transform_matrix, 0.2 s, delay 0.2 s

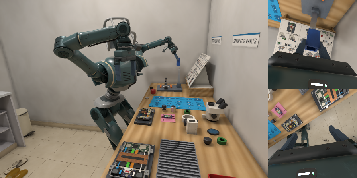R 337 -343 332, 0 0 -100, 0 -100 0, 110. L 280 587 310, 42 16 -89, -36 93 0, 42. Base. Camera 774 -933 484, -54 79 -29, 84 55 -5
right matrix: 1.000 0.000 0.000 0.337 0.000 -1.000 -0.001 -0.343 0.000 0.001 -1.000 0.332; gripper: 0.110
left matrix: -0.835 -0.360 0.417 0.280 -0.320 0.933 0.164 0.587 -0.448 0.003 -0.894 0.310; gripper: 0.042
base: 0.000 0.000 0.000

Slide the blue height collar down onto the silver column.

right matrix: 1.000 0.000 0.000 0.337 0.000 -1.000 0.000 -0.343 0.000 0.000 -1.000 0.332
left matrix: -0.830 -0.368 0.419 0.292 -0.331 0.930 0.160 0.580 -0.449 -0.006 -0.894 0.310; gripper: 0.032
